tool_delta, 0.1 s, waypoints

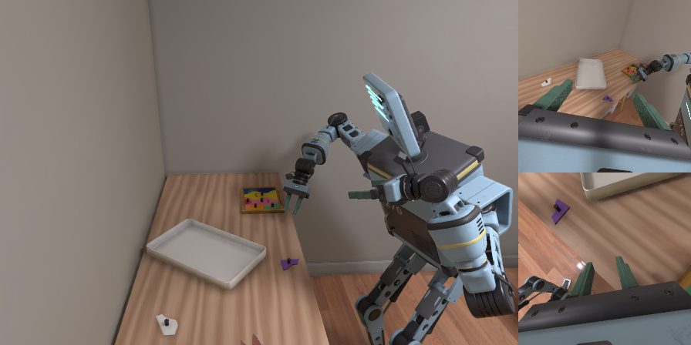R 146 885 1545, -32 80 -50, -84 1 55, 40. L 302 506 1007, -67 38 64, 71 5 71, 110. Base. Camera 980, 0 41 91, 100 -1 0

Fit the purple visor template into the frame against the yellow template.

R595428583491496511500 L500500500500500500500 B500500500
